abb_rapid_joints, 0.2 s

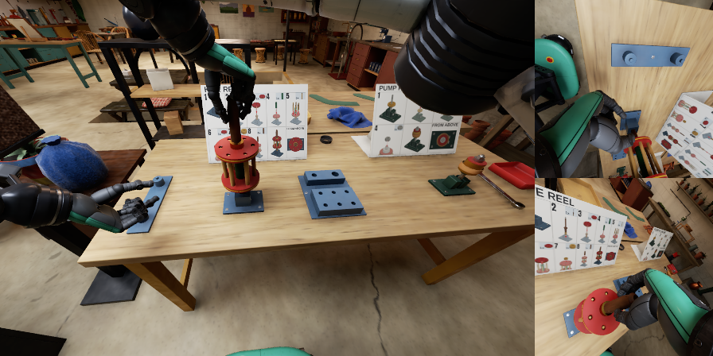R joints 130 -2 -100 65 86 -108 109, 556 34 1086, 0 0 -100, 64 -77 0, 22, tips 15 29 124, 24 65 125, 6 66 125, -10 43 56, -22 42 51. L joints 53 98 -53 130 -76 34 -23, 478 240 933, 68 -72 -14, 9 -11 99, 18, tips 15 -24 125, 15 -70 126, 6 -43 74, -10 -40 66, -22 -39 59. Torso joints 197. Base. Head -5 32. Camera 169 -7 1249, 73 -7 -68, -9 -100 2
T_ROB_R: MoveAbsJ [129.6,-1.9,-99.6,65.1,85.9,-108.0,108.9], vmax, fine, tool0;
T_ROB_R: g_MoveTo 22.0;
T_ROB_R: Set_thumb [14.7,28.7,124.4];
T_ROB_R: Set_index [24.0,65.3,125.4];
T_ROB_R: Set_middle [5.7,66.2,125.1];
T_ROB_R: Set_ring [-10.0,43.2,55.8];
T_ROB_R: Set_little [-21.7,41.5,51.1];
T_ROB_L: MoveAbsJ [52.5,98.4,-53.4,130.0,-76.5,34.2,-22.8], vmax, fine, tool0;
T_ROB_L: g_MoveTo 17.9;
T_ROB_L: Set_thumb [14.9,-23.7,124.7];
T_ROB_L: Set_index [14.7,-70.3,125.7];
T_ROB_L: Set_middle [6.5,-43.0,74.0];
T_ROB_L: Set_ring [-9.7,-40.4,66.1];
T_ROB_L: Set_little [-21.6,-38.6,59.4];
Set_torso [196.5];
Set_base [0.0,0.0,0.0];
Set_head [-5.0,32.1];

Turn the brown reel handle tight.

T_ROB_R: MoveAbsJ [130.7,9.9,-97.7,81.5,82.5,-93.0,89.4], vmax, fine, tool0;
T_ROB_R: g_MoveTo 26.7;
T_ROB_R: Set_thumb [14.7,27.0,124.5];
T_ROB_R: Set_index [24.0,67.9,125.4];
T_ROB_R: Set_middle [5.7,68.4,125.1];
T_ROB_R: Set_ring [-10.1,43.5,55.6];
T_ROB_R: Set_little [-21.0,40.7,51.8];
T_ROB_L: MoveAbsJ [52.7,98.5,-53.2,130.1,-76.3,34.3,-22.7], vmax, fine, tool0;
T_ROB_L: Set_thumb [14.8,-24.4,124.6];
T_ROB_L: Set_index [14.9,-70.6,125.8];
T_ROB_L: Set_middle [5.9,-43.3,74.2];
T_ROB_L: Set_ring [-9.8,-40.7,65.4];
T_ROB_L: Set_little [-21.4,-38.6,59.4];
Set_torso [195.1];
Set_base [0.0,-0.1,0.0];
Set_head [-4.8,32.0];
